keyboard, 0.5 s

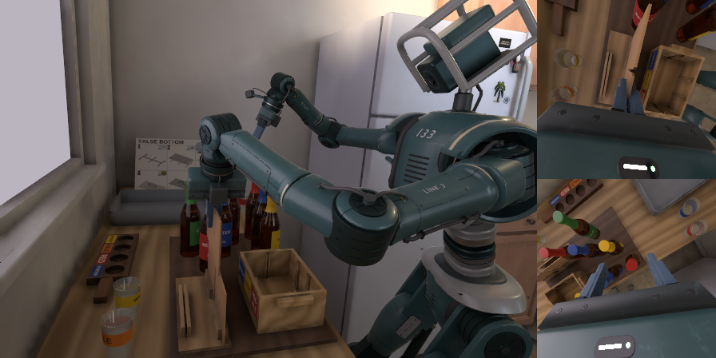R -39 144 1121, -39 92 2, 8 2 100, 69. L -101 260 688, -9 94 32, 96 0 28, 2. Base. Camera 1291, 1 23 97, 100 -6 0

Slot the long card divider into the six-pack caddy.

L> d109 f4 w38 i2 j1 x2
